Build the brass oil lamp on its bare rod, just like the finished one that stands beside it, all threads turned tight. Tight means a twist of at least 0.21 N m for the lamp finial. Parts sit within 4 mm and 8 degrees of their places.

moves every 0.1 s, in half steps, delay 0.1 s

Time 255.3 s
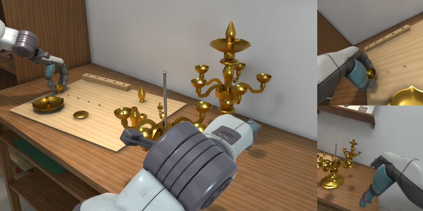C524 R524594389503586551564459565119t521486652i530630654m506630655e427631314 L384650636502600504458504409041t522474653i533413654m509412655e268554583

L500468500
L499468499
L501476499
L501490499
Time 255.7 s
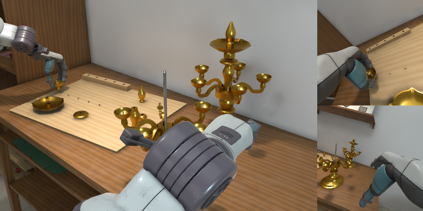C524 R524594389503586551564459565119t521486652i530630654m506630655e427631314 L384645636502600504458504409042t522474653i533413654m509412655e266553582

hold
hold
hold
L501486499
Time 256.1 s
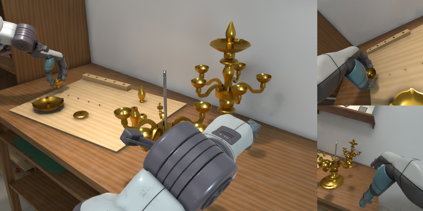C524 R524594389503586551564459565119t521486652i530630654m506630655e427631314 L384644636502600504458504409042t522474653i533413654m509412655e266553582

L506472492
L525466471
L546470444500502500500
L567472422499504501500
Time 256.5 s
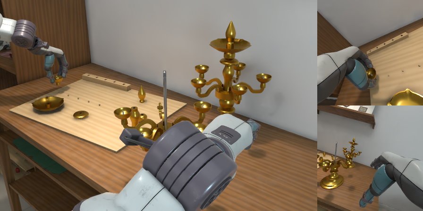C524 R524594389503586551564459565119t521486652i530630654m506630655e427631314 L387639632502600504458504409042t522474653i533413654m509412655e266552582

L575472411e548502524
L578470406499504501500e560496525
L578466406e565498524
L577468404499504501500e570502524
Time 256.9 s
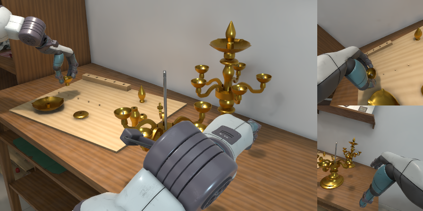C524 R524594389503586551564459565119t521486652i530630654m506630655e427631314 L402633614502600503456504410042t522474653i533413654m509412655e275553586

L577472404499504501500e579502524
L578470406e589498523
L580470407499504501500e590498522
L580468404e596498519
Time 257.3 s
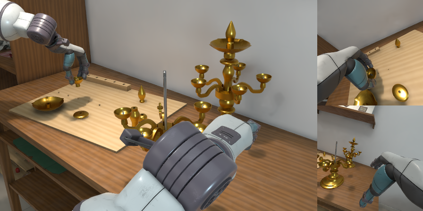C524 R524594389503586551564459565119t521486652i530630654m506630655e427631314 L418627596501600503454503411042t522474653i533413654m509412655e290553591

L578470406499504501500e603498515
L578468406500504500500e607494511
L578470406500504500500e609492507
L578470406497504500500e613492500
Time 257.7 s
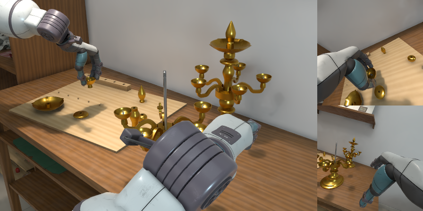C524 R524594389503586551564460565119t521486652i530630654m506630655e427631314 L434621577501600502452503412042t522474653i533413654m509412655e310552594

L578468406497504500500e616490494
L578470406499504501500e618490490
L578470406500504500500e618490484
L580468404500504500500e619488477
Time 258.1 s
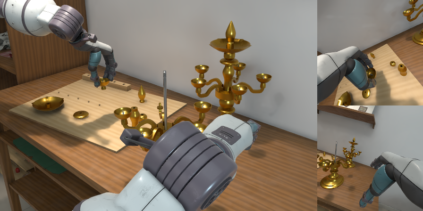C524 R524594389503586551564460565119t521486652i530630654m506630655e427631314 L450615558501600501449502414042t522474653i533413654m509412655e334551594

L578468406500504500500e618488470
L577468404499504501500e614486466
L578468406497504500500e613486459
L578470406499504499500e610486453
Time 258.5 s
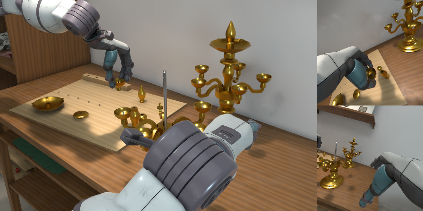C524 R524594389503586551564460565119t521486652i530630654m506630655e427631314 L466608539501600501447501415042t522474653i533413654m509412655e358548588

L578470406500504500500e606486449
L577468404500504500500e605484441
L577470404500504500500e602488439
L578470406499504499500e596484433
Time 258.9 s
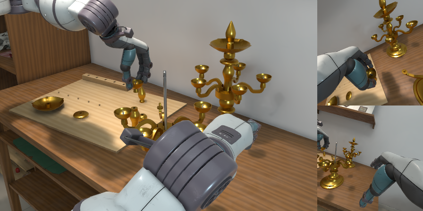C524 R524594389503586551564460565119t521486652i530630654m506630655e426630314 L482602520500600500445500417042t522474653i533413654m509412655e380545578

L576470408499504499500e589484431
L567474422e573488438
L548498440500502500500e558498447
L529512467e532504470
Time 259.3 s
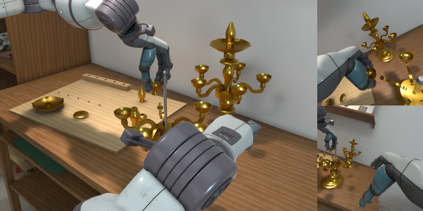C524 R524595389503586551565460565119t521486652i530630654m506630655e427631314 L496598502500600500443500418042t522474653i533413654m509412655e398542564

L510526487
L500530500
L499514501
hold
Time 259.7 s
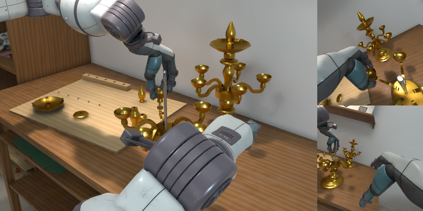C524 R524594389503586551564459565119t521486652i530630654m506630655e426631314 L499602500500600500443500418042t522474653i533413654m509412655e403544560

L499502499
hold
hold
hold
L497500503
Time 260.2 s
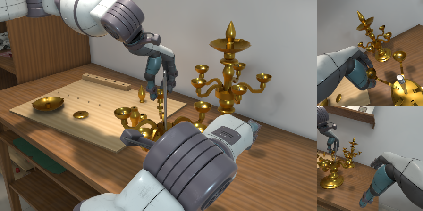C524 R524594389503586551564459565119t521486652i530630654m506630655e426631314 L499602499501600500443500418042t522474653i533413654m509412655e402545560

L497500503501500499500
hold
hold
L500504500
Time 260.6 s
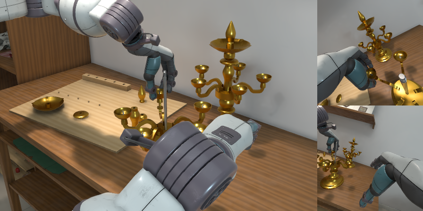C524 R524594389503586551564459565119t521486652i530630654m506630655e426631314 L498602500501600500443501418042t522474653i533413654m509412655e402545561

L500508500
L500510500
L500508500
hold
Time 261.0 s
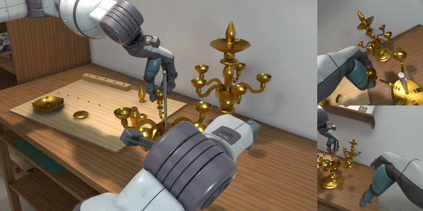C524 R524594389503586551564459565119t521486652i530630654m506630655e426631314 L498603500501600500443501418042t522474653i533413654m509412655e402545561

L500502500
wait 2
L500504500
L500506500503500500500
L500508500t499490498i500505499
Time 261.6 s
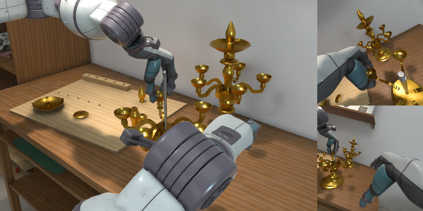C524 R524594389503586551564459565119t521486652i530630654m506630655e426631314 L498604500501600501443501418042t522474653i533413654m509412655e402546561

L500508500t499492499i500503500m500505499
Lt500497500i500501500m500502500
Lt501500500i500499500m500499500
Lt501501500
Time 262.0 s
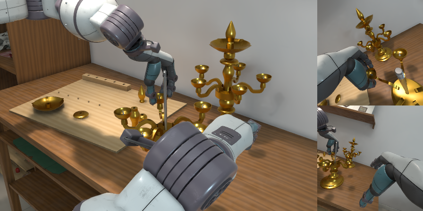C524 R524594389503586551564459565119t521486652i530630654m506630655e426631314 L498606500501600502443502418043t521475653i534413655m509411655e403547560

Li500499500
Lt500501500i499499500m500499500
Lt500503500i499497500m500497500
Lt500507500i500493500m500492500
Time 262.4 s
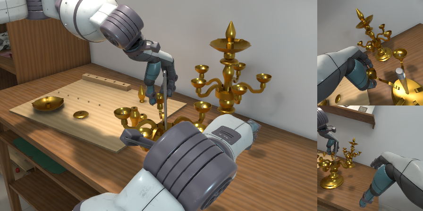C524 R524594389503586551564459565119t521486652i530630654m506630655e426631314 L498606500501600502443502418046t522477653i533411655m509410655e402547560

Lt500507500i500491500m500492500
Lt500504500m500495499
Li500497500
hold
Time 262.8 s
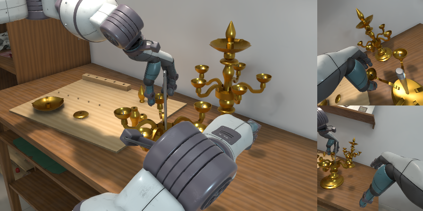C524 R524594389503586551564459565119t521486652i530630654m506630655e426631314 L498605500501600502443502418060t522483653i533402655m509402654e402546560

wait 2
L499486499
L499474501t500497500i500502500m500501500
L494472511500502500500t500496500i500501500
L487488527500506500500t500488498i500505499m500505499e474488525
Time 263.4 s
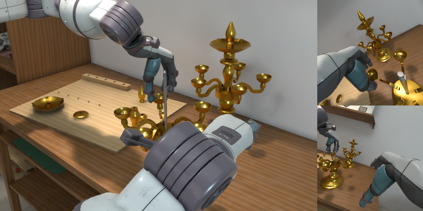C524 R524594389503586551564459565119t521486652i530630654m506630655e426631314 L498602500501600502443502418059t522482653i533403655m509402654e402545560

L475514552500508500500t499498500i500502500m500502500e451500544
L462536576500510500500t500494500i500504500m500503500e431514561
L453554592500514500500t500504501i500499501m500500501e412526570
L448560602499516499500e402530571
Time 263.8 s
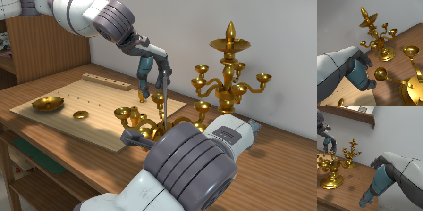C524 R524594389503586551564459565119t521486652i530630654m506630655e426631314 L492606511501600502438502422049t522475653i533407655m509406654e394545568

L450558604499516499500e394526568
L445562602500514500500e393528561
L448560599500514500500e391526554
L451564594500514500500e399526544
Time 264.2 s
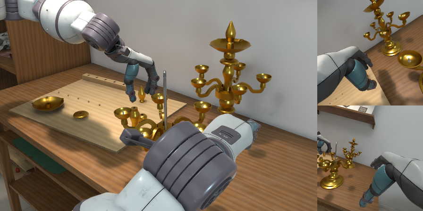C524 R524594389503586551564459565119t521486652i530630654m506630655e427631314 L482618532502600502430503429053t522478653i533405655m509405655e373551581

L463570571500512500500e424530531
L475572546e453532517
L490564521500502500500e479530507
L498542507e494518500
